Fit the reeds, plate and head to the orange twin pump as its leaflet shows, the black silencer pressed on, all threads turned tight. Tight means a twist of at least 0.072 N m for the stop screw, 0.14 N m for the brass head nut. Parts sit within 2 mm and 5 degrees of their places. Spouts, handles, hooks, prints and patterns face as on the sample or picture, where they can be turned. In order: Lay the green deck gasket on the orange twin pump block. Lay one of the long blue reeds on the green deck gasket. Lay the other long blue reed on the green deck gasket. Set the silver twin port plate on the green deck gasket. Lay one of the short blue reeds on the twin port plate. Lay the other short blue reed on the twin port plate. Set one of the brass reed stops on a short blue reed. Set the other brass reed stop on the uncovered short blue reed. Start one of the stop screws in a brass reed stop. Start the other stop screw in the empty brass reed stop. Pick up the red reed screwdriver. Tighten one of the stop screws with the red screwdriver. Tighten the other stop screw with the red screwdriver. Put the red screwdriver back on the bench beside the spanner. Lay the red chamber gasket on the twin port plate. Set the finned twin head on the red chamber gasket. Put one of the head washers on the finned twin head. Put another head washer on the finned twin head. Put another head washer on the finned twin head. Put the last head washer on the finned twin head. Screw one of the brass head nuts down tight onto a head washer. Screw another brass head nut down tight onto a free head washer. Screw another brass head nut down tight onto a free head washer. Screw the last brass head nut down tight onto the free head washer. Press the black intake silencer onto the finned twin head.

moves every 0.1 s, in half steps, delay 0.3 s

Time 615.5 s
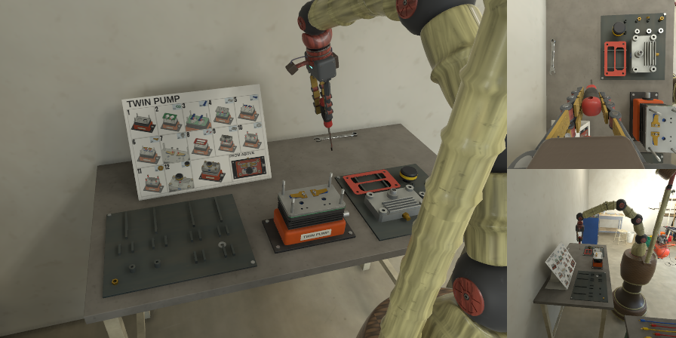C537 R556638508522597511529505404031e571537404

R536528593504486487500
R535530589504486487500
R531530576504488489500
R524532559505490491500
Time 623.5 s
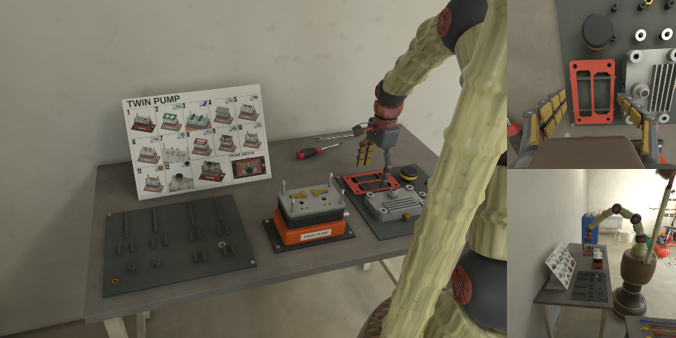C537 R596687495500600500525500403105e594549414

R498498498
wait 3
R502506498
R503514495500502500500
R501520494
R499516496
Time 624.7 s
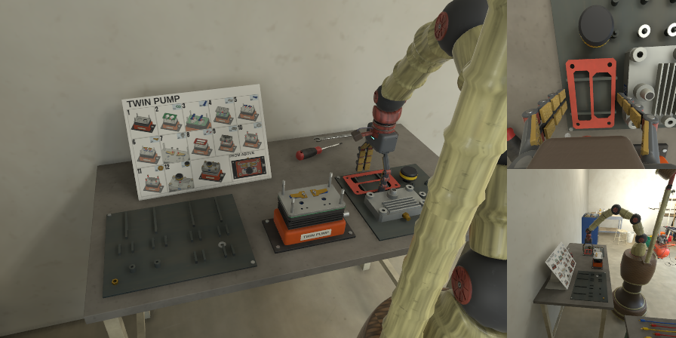C537 R596691494500600500525500403105e594551416

hold
hold
hold
hold
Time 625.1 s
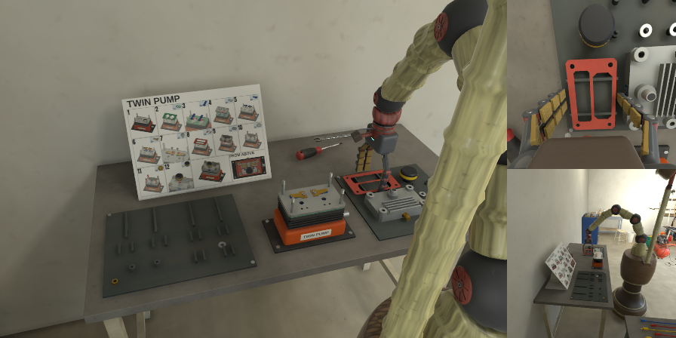C537 R596691494500600500525500403105e594551416

hold
hold
hold
R500498498500500500495
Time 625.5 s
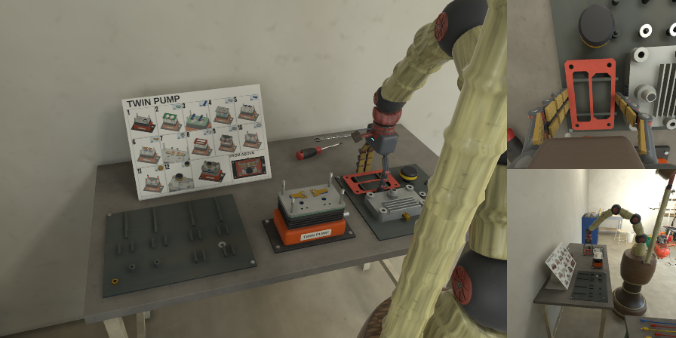C537 R596691494500600501525501403096e594551416

hold
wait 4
R500484498
R499466496
R490438489
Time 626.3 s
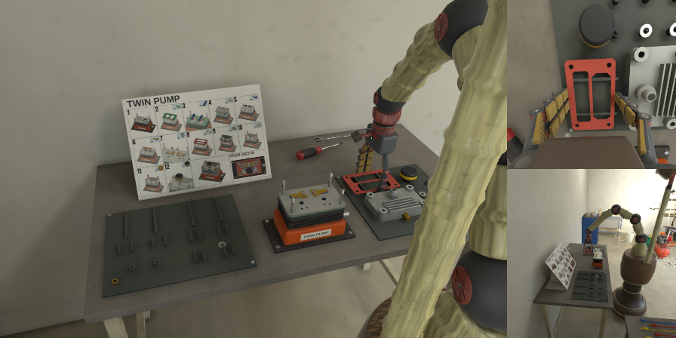C537 R596691494500600501525500403095e594551416

R480420479
R464410465
R452414453
R445418448
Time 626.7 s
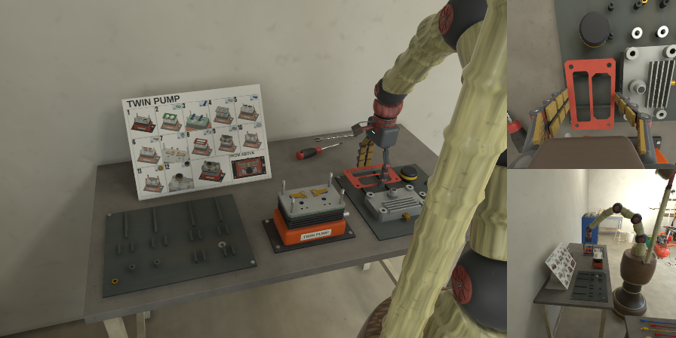C537 R594683493500600501525501403095e593547412

R440422447
R436430442
R433438438
R430448433
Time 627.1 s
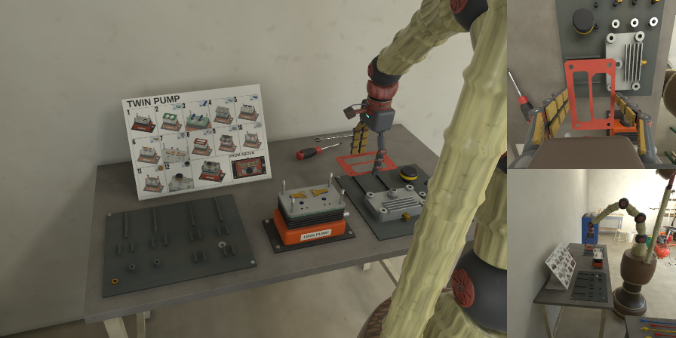C537 R584665483501600501525501403095e589535399

R426456431
R423468428
R421480426
R421488426
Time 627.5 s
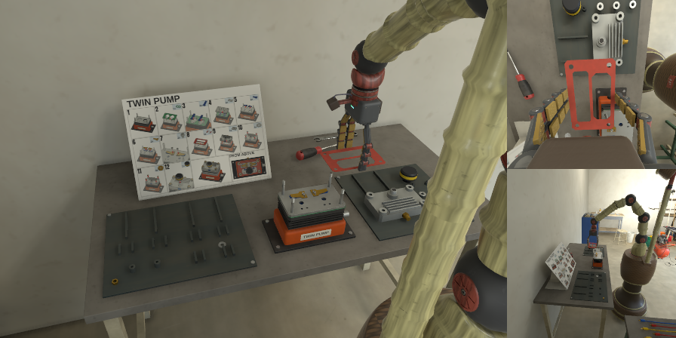C537 R569652470501600501525501403095e584526384

R421492426
R430500433
R442510445500500502500
R466520467
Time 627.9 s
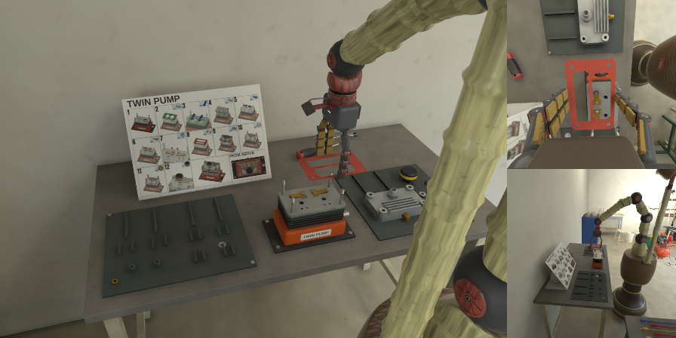C537 R551649455501600501525501403095e580522372

R486524486
R499518496
hold
hold
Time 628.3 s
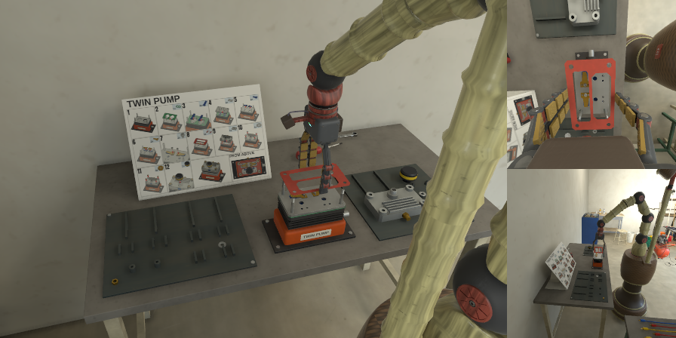C537 R540652445501600502525502403095e578521367

hold
hold
hold
hold
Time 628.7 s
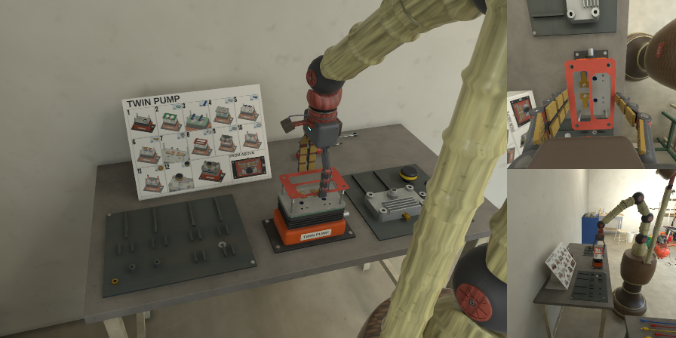C537 R540653445500600501525501403095e577522368

hold
hold
R504500497
R504504499
R504508499
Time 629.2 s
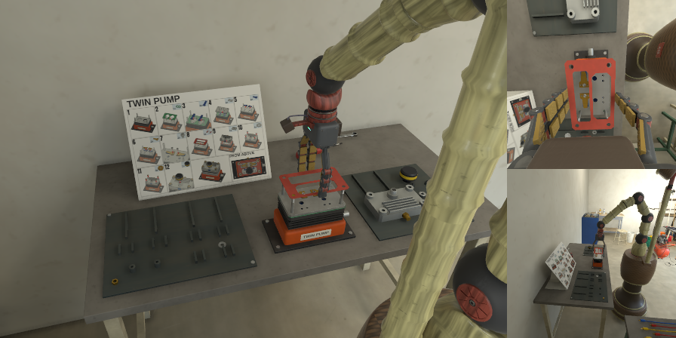C537 R540653445500600501525501403095e577522368

R502508500
R502508498
R502508498
R504508497
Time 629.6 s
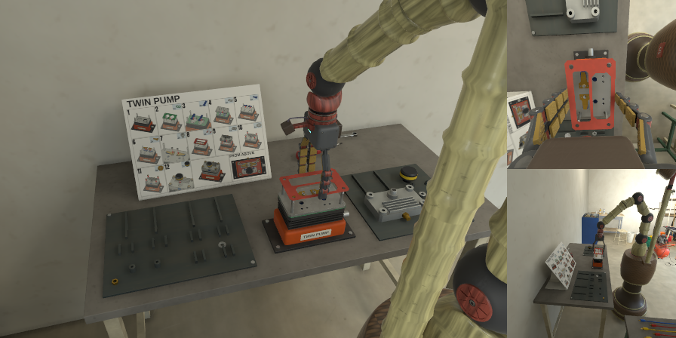C537 R541655445500600501525501403095e577522369

R502508498
R502508498
R502508498
R502508498
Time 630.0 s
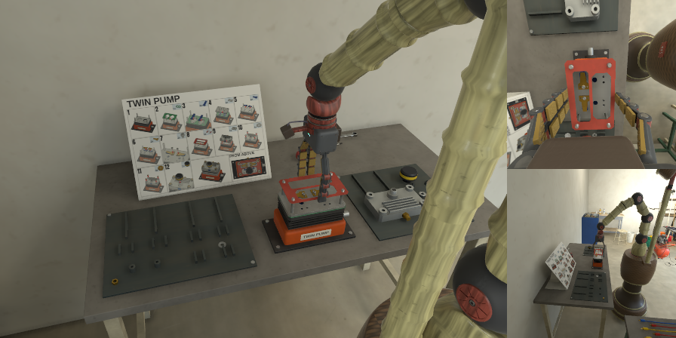C537 R540657445500600501525501403095e576523370

R502508498
R504508499
R504508499
R502508498
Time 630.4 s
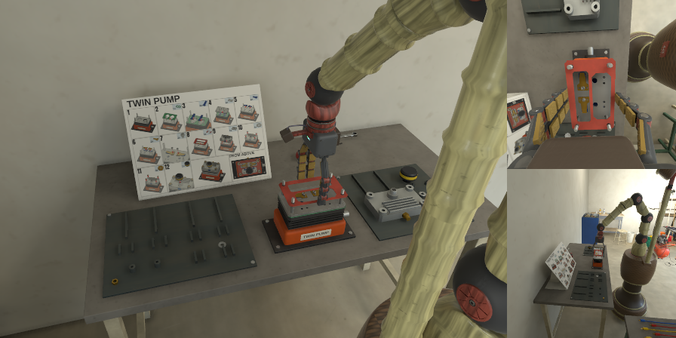C537 R540660445500600501525501403095e575523371

R502508498
R502508498
R502508498
R502508498
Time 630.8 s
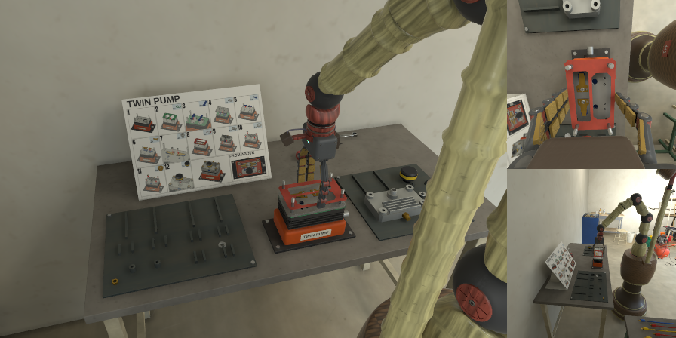C537 R540662445500600501524501403095e575524372

R502506500
R502506500
R504506497
hold
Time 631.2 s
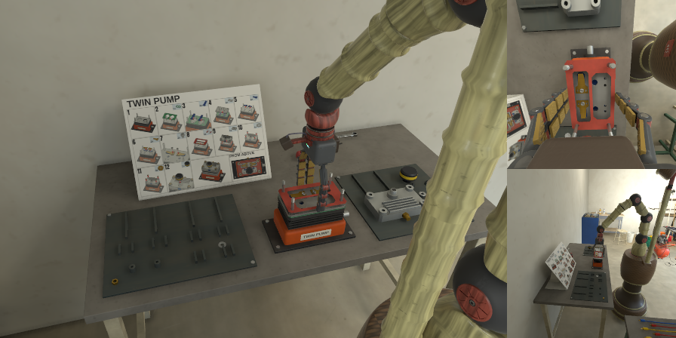C537 R540665445500600501525501403095e574525373

hold
hold
R502496498500500500511
hold
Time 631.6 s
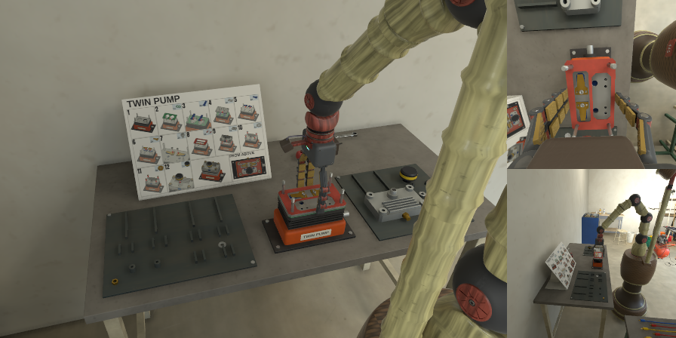C537 R540667445500600501524501403095e574526374

hold
hold
hold
hold
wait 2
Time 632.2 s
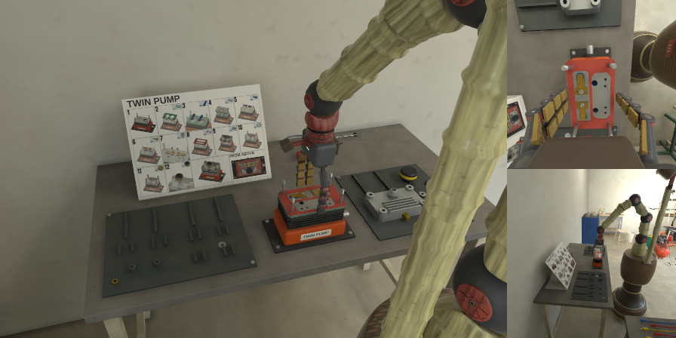C537 R540666445500600501524501403104e574526374

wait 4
R504484499
R508470501
R525454506
R545444513
R566442521
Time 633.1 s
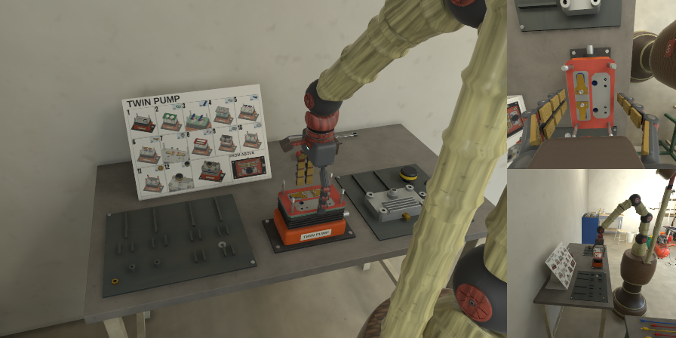C537 R541666445500600501524501403106e574525374

R583452525498500500500
R590484528
R592514529
R592534529
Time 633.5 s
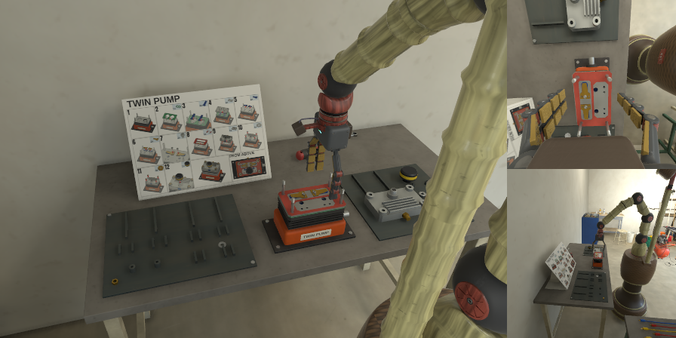C537 R547656447500600502525502403106e580522369

R594538527
R593540525500498498500
R593540525
R592540527
